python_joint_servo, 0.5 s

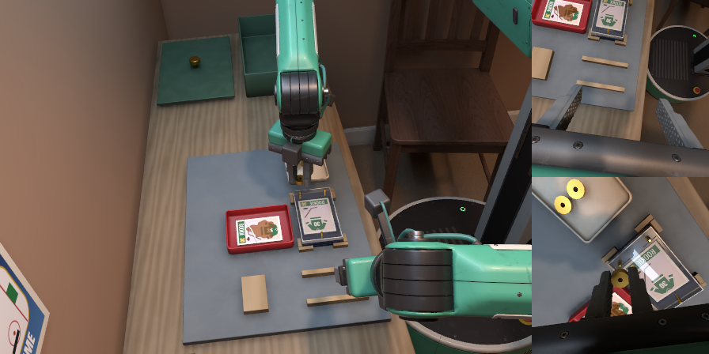R joints 79 -1 -105 77 -99 73 -153, 543 125 883, 0 0 -100, -80 59 0, 20. L joints 23 72 -30 97 -70 80 -83, 494 425 976, -3 -61 -79, -100 6 -1, 90. Torso joints 727. Camera 680 830 1603, -7 -71 -70, -99 15 -6
right.servo_j([1.372, -0.018, -1.833, 1.339, -1.720, 1.273, -2.668])
right.gripper.move(0.020)
left.servo_j([0.398, 1.264, -0.518, 1.694, -1.217, 1.388, -1.450])
left.gripper.move(0.090)
torso.move(0.727)

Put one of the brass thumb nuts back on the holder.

right.servo_j([1.337, -0.029, -1.854, 1.304, -1.741, 1.243, -2.678])
right.gripper.move(0.000)
